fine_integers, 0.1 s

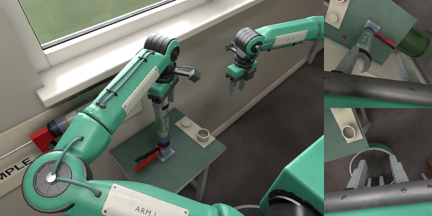R 491 -140 271, 0 1 -100, -1 -100 -1, 44. L 515 184 350, 1 -1 -100, -47 88 -1, 72. Base. Camera 98 443 844, 60 -36 -71, -55 -83 -5
49070,-13972,27125,-31365,153,-15,4388,51460,18424,35035,-7531,30451,-106,7165,0,0,0

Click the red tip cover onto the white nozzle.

51970,-10681,23867,-31367,301,-14,4388,48613,22133,34883,-13192,28553,-79,7165,2,-5,-2
